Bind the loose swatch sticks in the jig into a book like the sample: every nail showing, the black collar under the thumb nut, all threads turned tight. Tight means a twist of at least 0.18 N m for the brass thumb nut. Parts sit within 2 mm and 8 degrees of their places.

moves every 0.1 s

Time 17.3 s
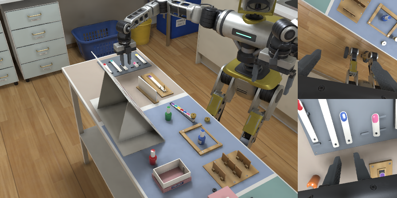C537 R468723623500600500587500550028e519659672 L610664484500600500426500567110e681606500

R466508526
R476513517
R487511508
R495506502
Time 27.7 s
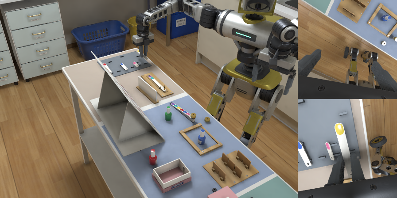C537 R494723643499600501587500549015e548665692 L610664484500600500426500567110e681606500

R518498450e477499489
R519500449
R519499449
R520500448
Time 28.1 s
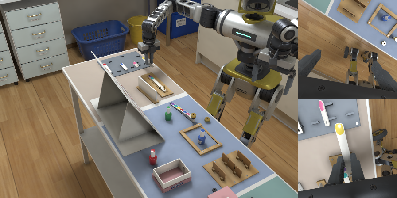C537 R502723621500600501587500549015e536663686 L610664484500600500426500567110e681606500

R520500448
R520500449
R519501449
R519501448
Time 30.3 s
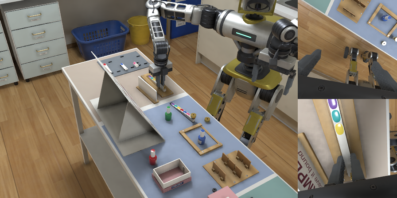C537 R516733585500600500587500549015e508657654 L610664484500600500426500567110e681606500

hold
hold
hold
R500500500500500500513
hold
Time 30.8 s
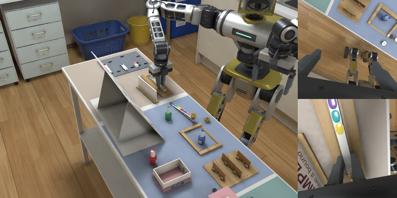C537 R516733585500600500587500549028e508657654 L610664484500600500426500567110e681606500

hold
hold
R499495501
R498486501
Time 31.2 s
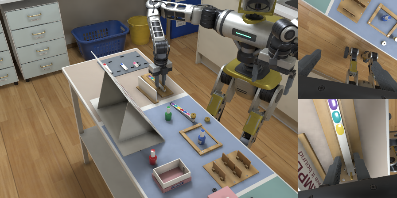C537 R515732586500600500587500549028e508657654 L610664484500600500426500567110e681606500

R491479505501500501500
R479476513
R467481520501500501500
R459491525502500501500
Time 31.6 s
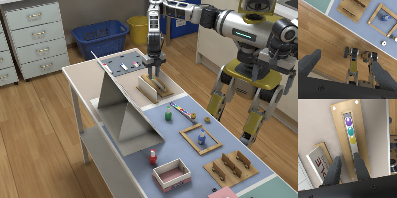C537 R505723592499600502587501549028e512656661 L610664484500600500426500567110e681606500

R454498528503500501500
R453501529
R453501529502500501500
R453500529502500502500
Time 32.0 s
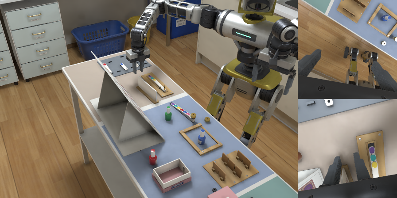C537 R484723605498600505587500549028e515657666 L610664484500600500426500567110e681606500

R453500529503500502500
R453500528503500502500
R453500528502500502500
R453500528502500502500
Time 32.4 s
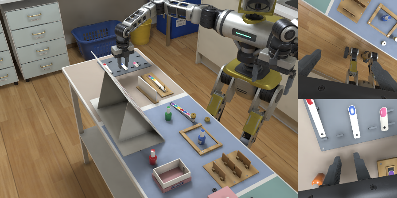C537 R464723617496600508587500549028e515657666 L610664484500600500426500567110e681606500

R453500528502500502500
R453501527502500502500e489495482 Le499500500
R459505524502500502500
R469511517502500502500
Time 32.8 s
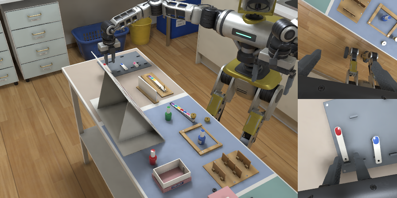C537 R446725629494599511587500549028e511656659 L610664484500600500426500567110e681606500

R482514510
R492508504
R498503500
hold
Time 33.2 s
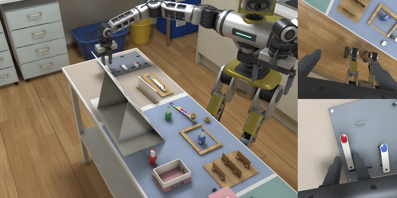C537 R442728630494599512587500549028e509657655 L610664484500600500426500567110e681606500

hold
hold
R501507500499500499500
R501515500498500499500
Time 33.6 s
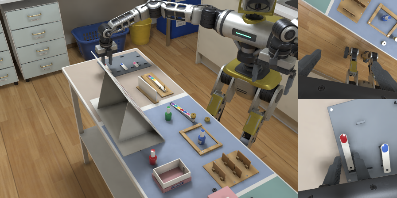C537 R443730630494599511587500549028e509657655 L610664484500600500426500567110e681606500

R500517500498500499500
R500514500
R501509500
R500504500
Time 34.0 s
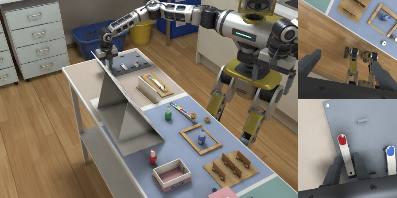C537 R443735630495599509587500549028e508659653 L610664484500600500426500567110e681606500

R500501500
hold
hold
R500500500500500500472
hold
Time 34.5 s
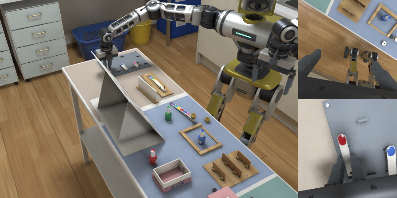C537 R443735630495599509587500549015e508659653 L610664484500600500426500567110e681606500

hold
hold
R500498500
R500490500
R502480499
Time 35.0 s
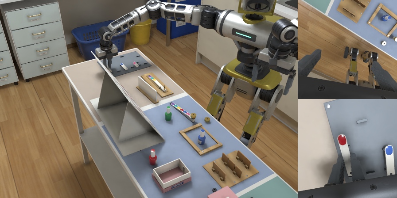C537 R443733630495599509587500549015e508659654 L610664484500600500426500567110e681606500

R512473493499500500500
R523472486
R535482479499500499500
R543494473498500498500
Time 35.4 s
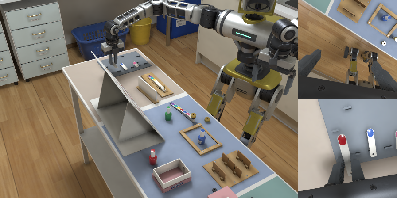C537 R454723623495600508587501549015e512657662 L610664484500600500426500567110e681606500

R547500471
R548500470498500498500
R549501470
R549501470498500498500
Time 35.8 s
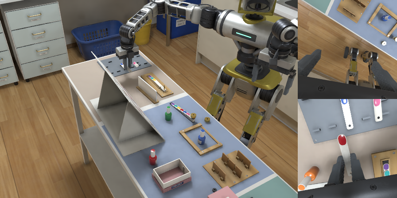C537 R475723610496600506587501549015e516657667 L610664484500600500426500567110e681606500

R548501470
R548501470498500498500
R548501470498500498500
R548500470498500498500e492495487 Le499500500
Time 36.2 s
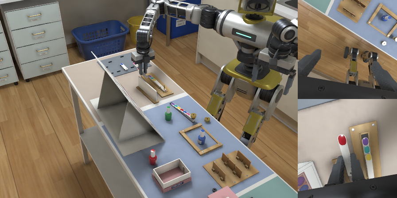C537 R496723597498600503587500549015e515657665 L610664484500600500426500567110e681606500

R548501470498500498500
R545502471
R537507477499500499500
R527511484499500499500
